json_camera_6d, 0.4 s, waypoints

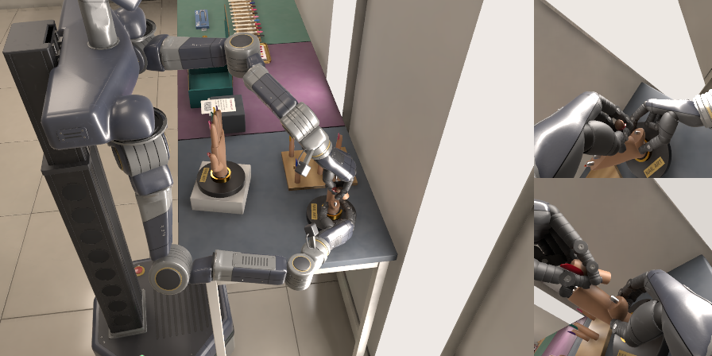R 178 74 1324, -5 -64 77, 100 -4 4, 22, tips 16 29 124, 24 65 125, 6 66 125, -10 43 56, -22 42 51. L 169 33 1250, -5 60 80, -98 -20 8, 0, tips 16 -51 121, 25 -58 127, 5 -29 113, -10 -43 56, -22 -42 51. Base. Camera 1046, 0 -73 -69
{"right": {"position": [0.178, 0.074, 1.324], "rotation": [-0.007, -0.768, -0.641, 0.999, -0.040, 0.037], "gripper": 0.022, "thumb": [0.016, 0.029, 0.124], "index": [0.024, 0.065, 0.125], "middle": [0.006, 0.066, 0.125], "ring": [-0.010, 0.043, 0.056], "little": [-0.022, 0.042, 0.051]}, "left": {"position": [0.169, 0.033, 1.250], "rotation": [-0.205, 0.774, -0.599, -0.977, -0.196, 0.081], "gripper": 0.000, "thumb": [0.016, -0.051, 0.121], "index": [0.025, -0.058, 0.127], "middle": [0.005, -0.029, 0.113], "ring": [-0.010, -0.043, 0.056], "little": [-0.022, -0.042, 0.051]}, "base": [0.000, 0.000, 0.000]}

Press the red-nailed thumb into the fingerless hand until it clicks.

{"right": {"position": [0.178, 0.075, 1.325], "rotation": [-0.006, -0.767, -0.641, 0.998, -0.040, 0.039], "gripper": 0.027, "thumb": [0.016, 0.026, 0.124], "index": [0.025, 0.068, 0.126], "middle": [0.006, 0.069, 0.125], "ring": [-0.011, 0.042, 0.056], "little": [-0.021, 0.041, 0.052]}, "left": {"position": [0.159, 0.032, 1.249], "rotation": [-0.266, 0.723, -0.637, -0.946, -0.323, 0.028], "gripper": 0.000, "thumb": [0.017, -0.056, 0.118], "index": [0.022, -0.044, 0.122], "middle": [0.005, -0.042, 0.122], "ring": [-0.010, -0.042, 0.056], "little": [-0.021, -0.041, 0.051]}, "base": [0.000, 0.000, 0.000]}
